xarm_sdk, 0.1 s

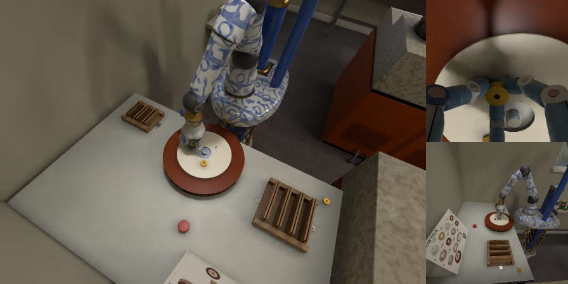R 405 -44 86, 1 0 -100, -52 85 0, 19, tips 0 -18 145, 16 8 145, -15 8 145. Base. Camera 819 199 810, -53 -20 -82, -46 88 8
arm.set_servo_cartesian([405.3, -44.2, 85.6, -179.8, 0.4, -148.6])
arm.set_gripper_position(116)
arm.move_thumb(0.0, -18.0, 145.0)
arm.move_index(16.0, 8.4, 145.0)
arm.move_middle(-14.9, 8.4, 144.9)
base.move(0.0, 0.0, 0.0)

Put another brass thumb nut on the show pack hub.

arm.set_servo_cartesian([405.3, -44.1, 83.4, -179.8, 0.4, -162.0])
arm.set_gripper_position(30)
arm.move_thumb(0.0, 4.4, 132.3)
arm.move_index(-11.2, -9.2, 126.0)
arm.move_middle(11.0, -7.4, 126.9)
